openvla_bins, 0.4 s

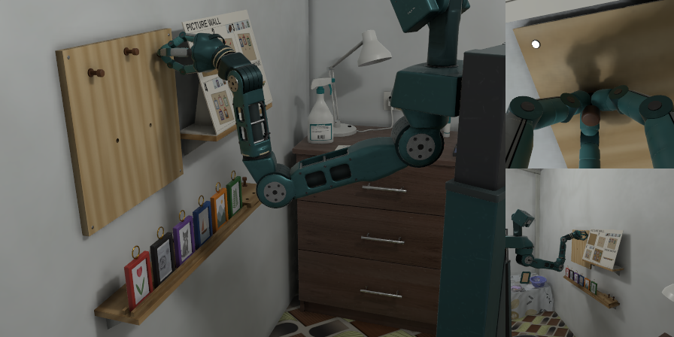R -217 -285 1440, -93 -8 37, -20 93 -31, 3, tips 0 -8 150, 10 6 149, -9 5 149. Base. Camera 1473, -4 -95 -32

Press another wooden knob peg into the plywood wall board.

132 129 126 128 128 128 0 128 128 128 128 128 128 128 128 128 128 128 128
